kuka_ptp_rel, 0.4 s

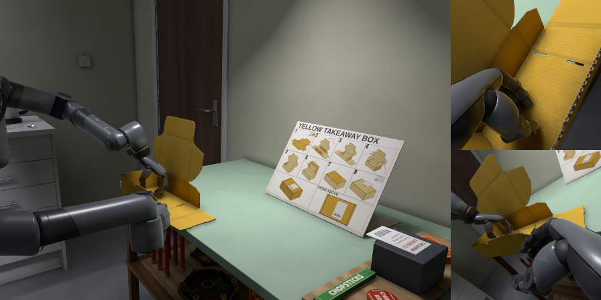R joints -19 52 0 110 126 -49 -5, 421 -222 848, -14 95 -29, 99 14 -1, 39, tips 17 18 124, 26 73 125, 6 74 125, -15 72 121. L joints 66 39 -83 102 52 -62 61, 543 -17 821, -22 9 -97, -88 40 24, 23, tips 17 -25 123, 25 -64 123, 6 -66 124, -15 -69 121. Torso joints 632. Base. Camera 55 -1101 1261, 58 78 -23, 80 -60 2

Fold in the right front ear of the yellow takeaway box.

R: PTP_REL {A1 11.09, A2 -1.95, A3 -8.68, A4 -4.55, A5 -4.02, A6 4.71, A7 3.81}
R: GRIP(22.7)
R: SET_thumb({thumb_x 1.1, thumb_y 7.4, thumb_z -2.0})
R: SET_index({index_x -0.4, index_y -4.6, index_z -2.0})
R: SET_middle({middle_x 0.0, middle_y -1.9, middle_z -1.0})
L: PTP_REL {A1 0.05, A2 -0.14, A3 -0.01, A4 -0.20, A5 0.10, A6 0.00, A7 -0.08}
L: GRIP(33.8)
L: SET_index({index_x 0.1, index_y -3.8, index_z -0.4})
L: SET_middle({middle_x 0.0, middle_y -1.6, middle_z 0.9})
